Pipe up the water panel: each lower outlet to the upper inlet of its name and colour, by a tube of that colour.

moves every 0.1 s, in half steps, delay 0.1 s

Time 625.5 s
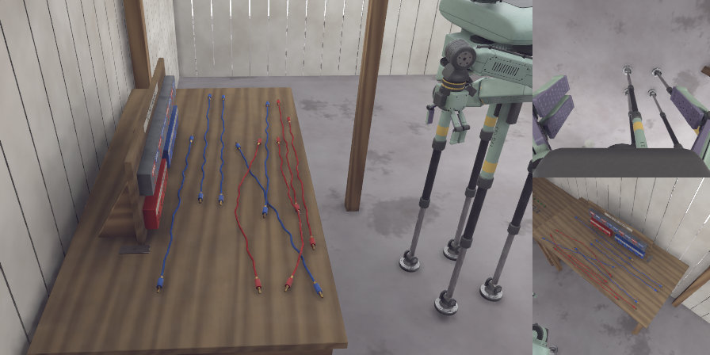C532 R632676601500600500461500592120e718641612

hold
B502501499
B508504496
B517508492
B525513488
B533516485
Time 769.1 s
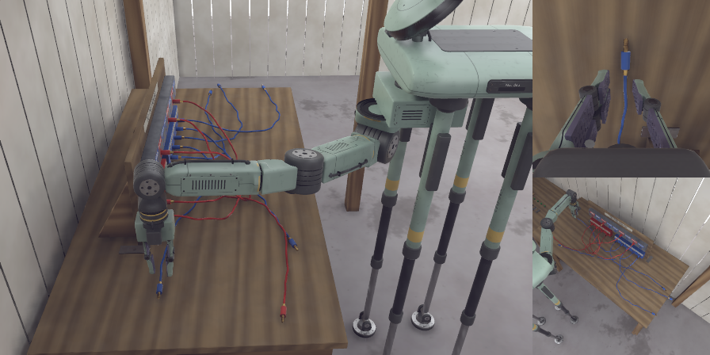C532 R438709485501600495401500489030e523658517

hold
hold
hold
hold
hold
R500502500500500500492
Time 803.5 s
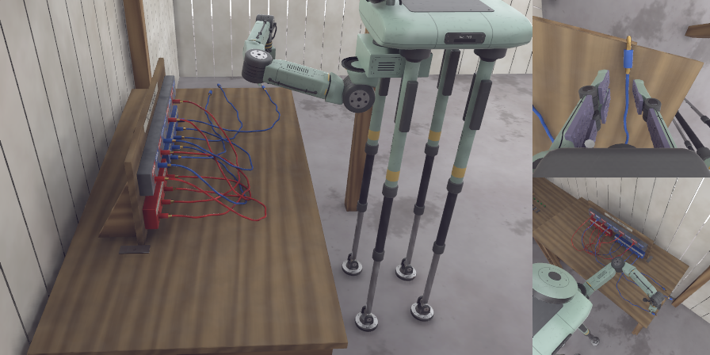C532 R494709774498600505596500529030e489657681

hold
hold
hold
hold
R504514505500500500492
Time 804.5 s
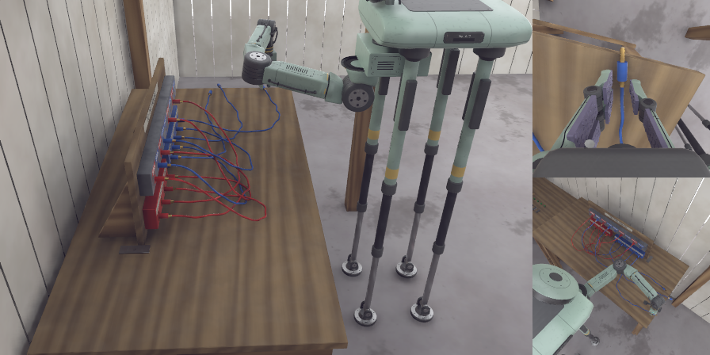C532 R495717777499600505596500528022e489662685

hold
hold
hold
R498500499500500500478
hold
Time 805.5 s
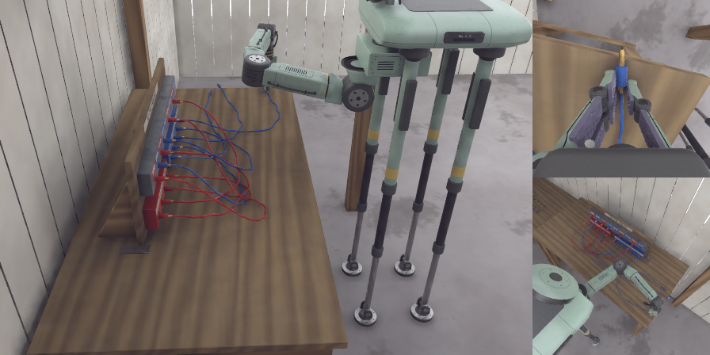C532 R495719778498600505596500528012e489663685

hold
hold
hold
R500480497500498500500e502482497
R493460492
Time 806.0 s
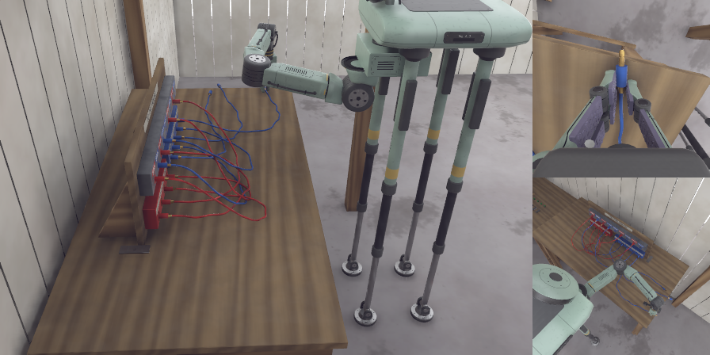C532 R495718777499600505596500529012e489661684

R478442479500492500500
R463438463498486499500
R443436443500480500500
R433436430500476500500e503466435
R427434423500474500500e507464433
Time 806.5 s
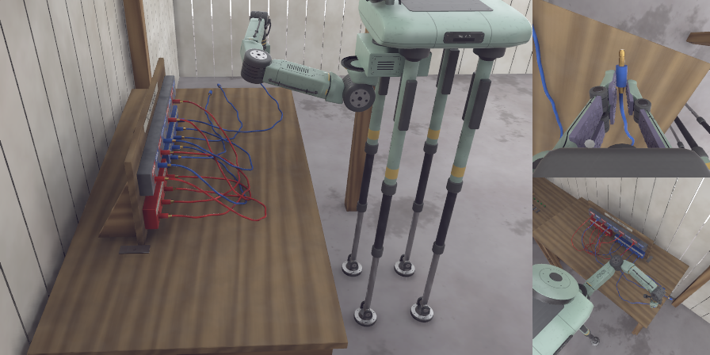C532 R484701766498600505591500542012e489654673

R423432420498472499500e510466440
R421434419498470499500e512470444
R423436420499470502500e513472452
R422434417499470502500e515470456
R425438414499470502500e517472458
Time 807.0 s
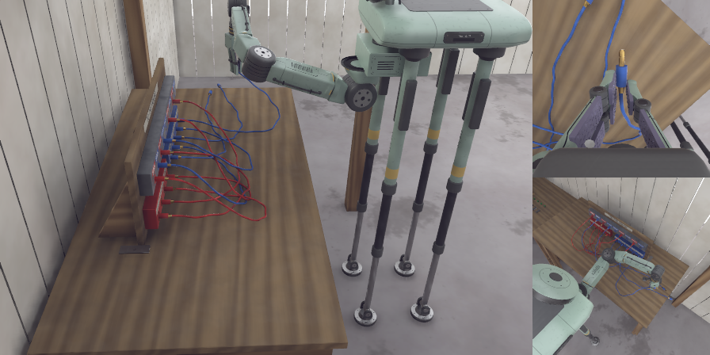C532 R463683743497600504576500565012e493646658

R432450407500464500500e517476453
R439460395500458500500e520480443
R450474386499454502500e523484435
R458486379497450500500e525494429
R462494377498448499500e529494432
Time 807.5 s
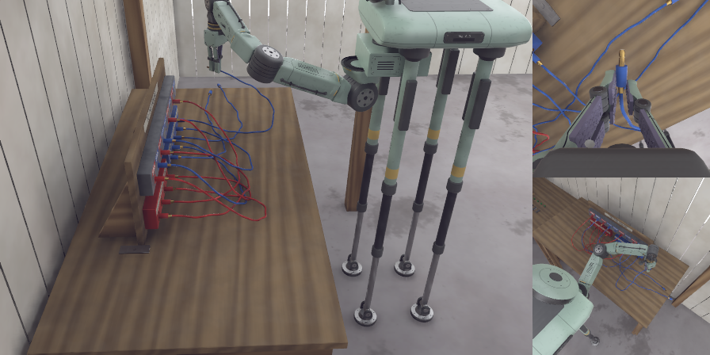C532 R448674714495600502544500590012e499641642

R462496377500446500500e533492432
R464496381499448502500
R462498387497450500500
R459510407498460499500
R454520431500472500500e506506485
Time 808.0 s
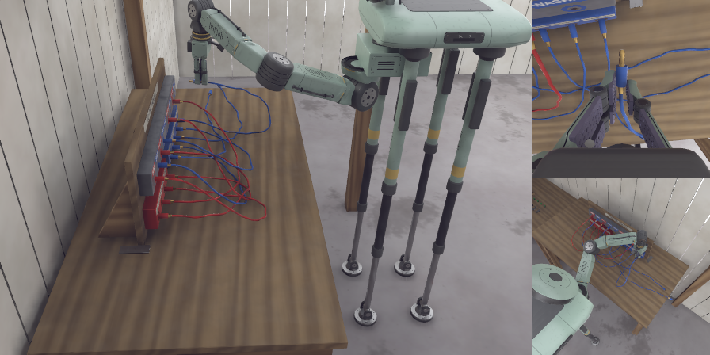C532 R439673686495600500503500600012e505641629

R457528458499484502500
R465526484499494502500
R480518497
hold
hold
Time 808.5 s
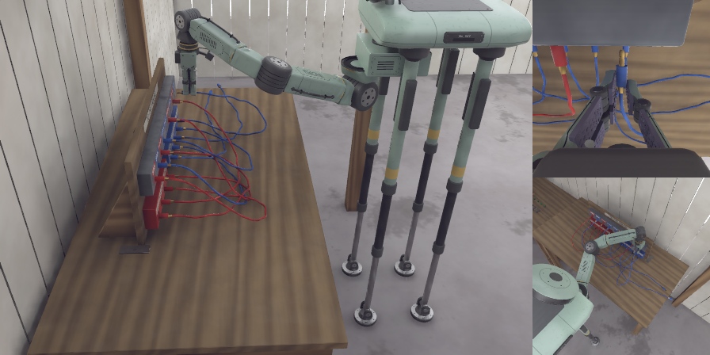C532 R430679678495600499492500600012e504644628

hold
hold
hold
R498500499500498500500
R495500496500496500500
R489500494
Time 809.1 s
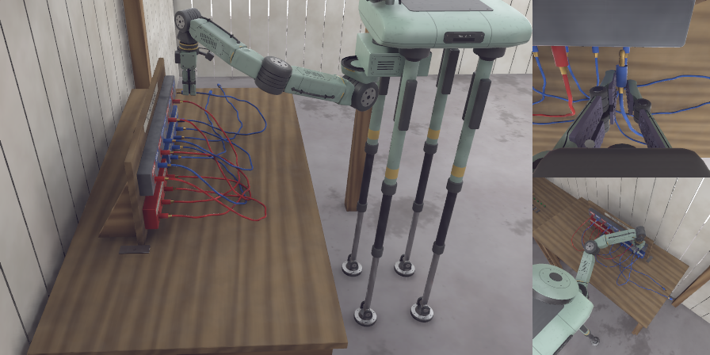C532 R430679678495600499491500600012e504644628

R485502496
R481502498500498500500
R480500497499496502500
R480500497499498504500
R476500495
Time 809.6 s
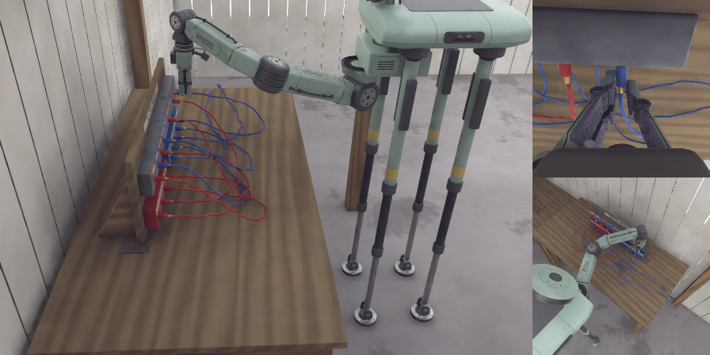C532 R426679677495600499489500599012e502644632

R476500495499498504500
R475502496500498507500
R474502495
R472502494
hold
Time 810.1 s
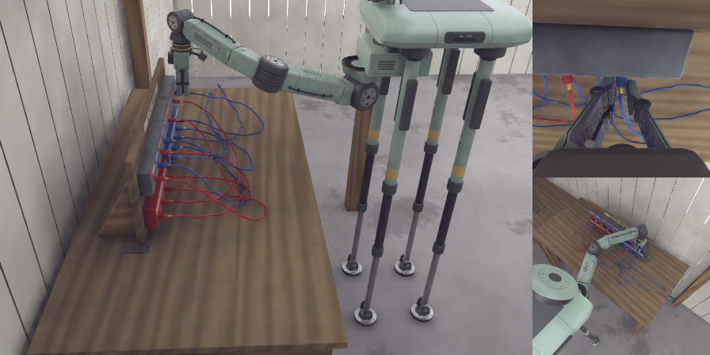C532 R424679677495600499490500599012e501645633

hold
R488500496498498506500
R496500499500498503500
R500500500500500500500
R504498501
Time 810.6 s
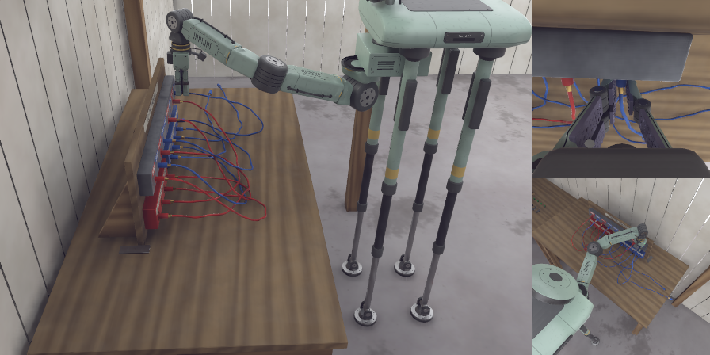C532 R424679677495600499490500599012e501645633

R504498501
hold
hold
R504498501501500498510
R506498502501500498508
hold
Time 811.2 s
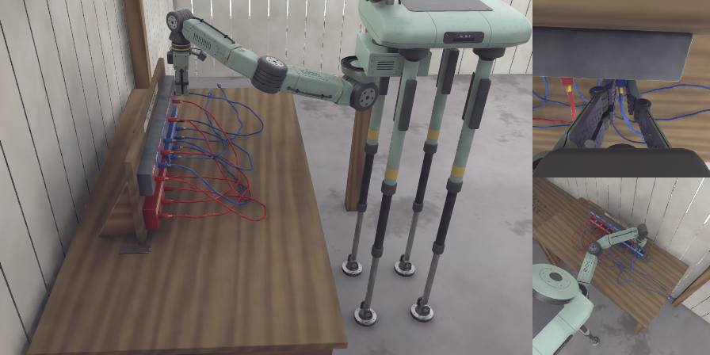C532 R424679677496600499490500599014e501645633

hold
R503492500498500499510
R510476503498502499500e506480505
R516466519500512500500
R517472538500524500500
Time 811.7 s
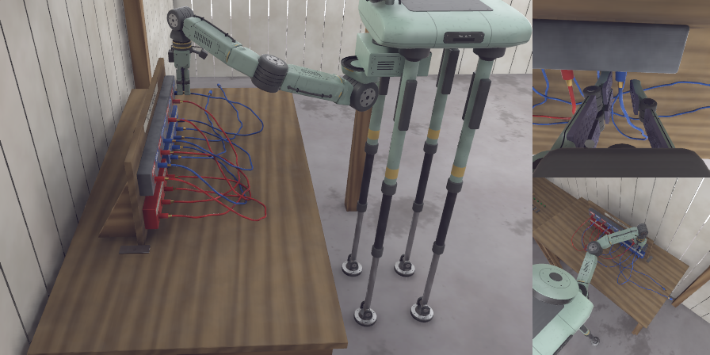C532 R426675678496600499491501600029e502642634

R516490559500536500500
R513506577500546500500
R509520584500552500500e482510534
R509530592500556500500e481514538
R510538590500556500500e477520540
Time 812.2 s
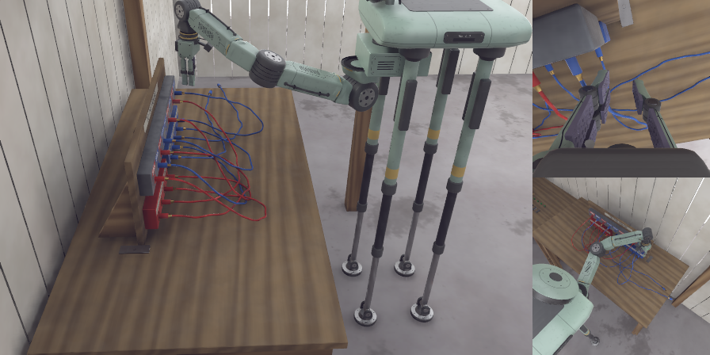C532 R430676696496600501530501595030e498643642

R511544593502558501500e476526542
R509544592502556501500e478526546
R511548593501558498500e478530553
R511548593500558500500e478530556
R511548593502558501500e480526560
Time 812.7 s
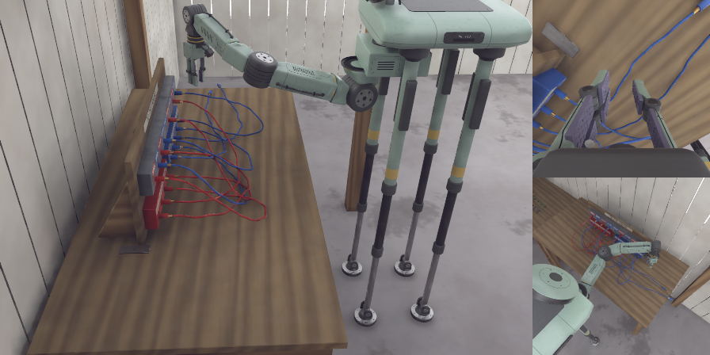C532 R432687721498600503575500567030e492651656

R509546592502556501500e486528559
R509548592502556501500e487528565
R509546589500554500500e493528567
R510548590500554500500e495526574
R508546583502546501500e497522570
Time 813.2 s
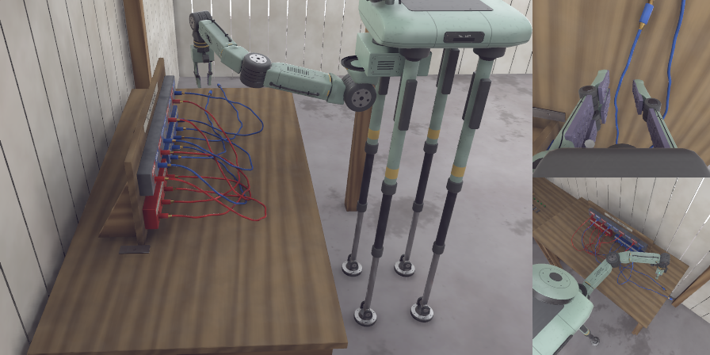C532 R435700745500600504598500521030e488658674

R508546573502536501500
R505542554502522501500
R505538541502512501500
R502524521
R501510508
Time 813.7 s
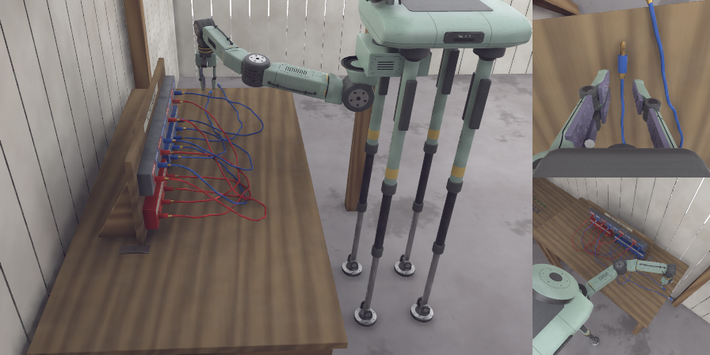C532 R436711761500600505600500496030e489663686

hold
R500500500
hold
R501506498500500500492
R504516498
R504524498
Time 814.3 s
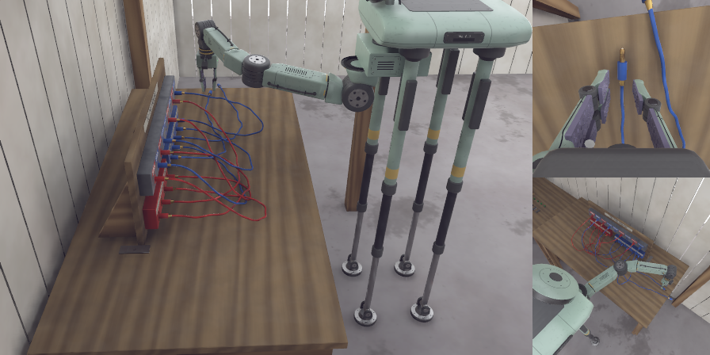C532 R437712761500600505600500496030e489664686

R501526498
R501524498
R500518500
R500510500
R500504500
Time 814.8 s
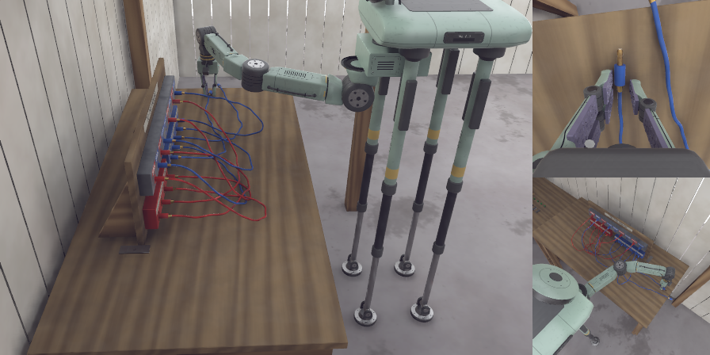C532 R437718761500600505600500496022e488667684

hold
R500500500500500500478
hold
R500502500
hold
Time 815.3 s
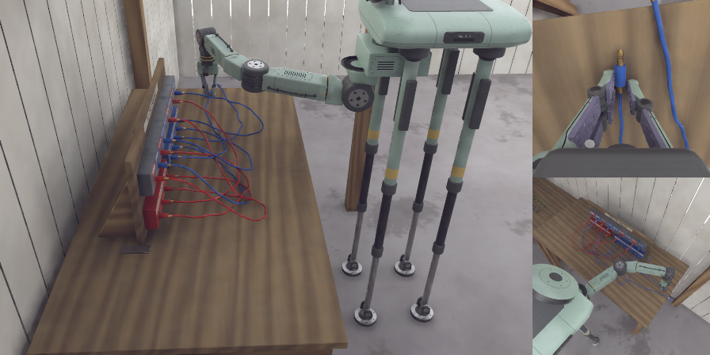C532 R437719761500600505600500496013e488668684

hold
hold
hold
hold
hold
